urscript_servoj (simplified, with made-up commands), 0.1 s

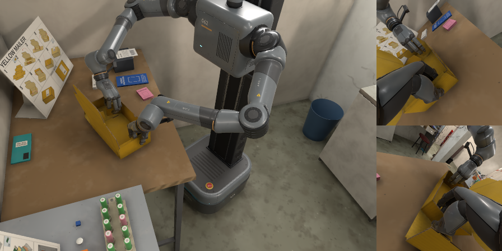R joints 27 72 -42 108 101 -54 -67, 505 -238 853, 15 1 -99, 0 100 1, 29, tips 17 24 123, 26 69 124, 6 70 124, -13 40 67. L joints 56 44 -71 102 78 -51 -33, 518 1 842, 12 9 -99, 7 99 10, 4, tips 17 -42 122, 25 -63 123, 6 -62 122, -14 -44 57. Torso joints 674. Base. Camera 908 673 1743, -48 -49 -72, -75 66 5
right: servoj([0.4769, 1.2524, -0.7288, 1.8916, 1.7693, -0.9490, -1.1660])
right: rq_move(178)
right: set_thumb([0.017, 0.024, 0.123])
right: set_index([0.026, 0.069, 0.124])
right: set_middle([0.006, 0.070, 0.124])
right: set_ring([-0.013, 0.040, 0.067])
left: servoj([0.9773, 0.7670, -1.2455, 1.7807, 1.3701, -0.8926, -0.5782])
left: rq_move(245)
left: set_thumb([0.017, -0.042, 0.122])
left: set_index([0.025, -0.063, 0.123])
left: set_middle([0.006, -0.062, 0.122])
left: set_ring([-0.014, -0.044, 0.057])
set_torso([0.674])
set_base([0.000, 0.000, 0.0000])

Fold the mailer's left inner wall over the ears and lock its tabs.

right: servoj([0.4757, 1.2405, -0.7348, 1.8790, 1.7618, -0.9458, -1.1723])
right: rq_move(197)
right: set_thumb([0.017, 0.028, 0.123])
right: set_index([0.026, 0.065, 0.124])
right: set_middle([0.006, 0.066, 0.124])
left: servoj([0.9689, 0.7537, -1.2509, 1.7539, 1.3828, -0.8872, -0.5899])
left: rq_move(255)
left: set_thumb([0.021, -0.069, 0.109])
left: set_index([0.025, -0.057, 0.121])
left: set_middle([0.006, -0.055, 0.119])
left: set_ring([-0.013, -0.043, 0.058])
set_base([0.000, 0.000, -0.0002])
